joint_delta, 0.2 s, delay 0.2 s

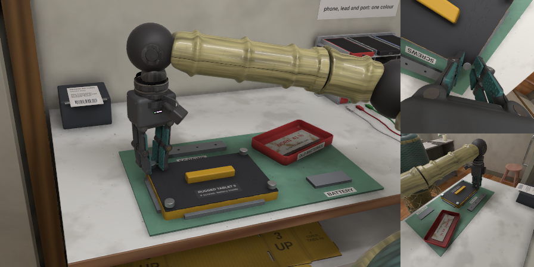R joints 98 18 96 96 -82 -97 -114, 700 111 48, 0 0 -100, -22 98 0, 24. Torso joints 393. Camera -31 285 513, 82 -31 -47, -33 -94 5

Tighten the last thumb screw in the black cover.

R486498518498489484088483
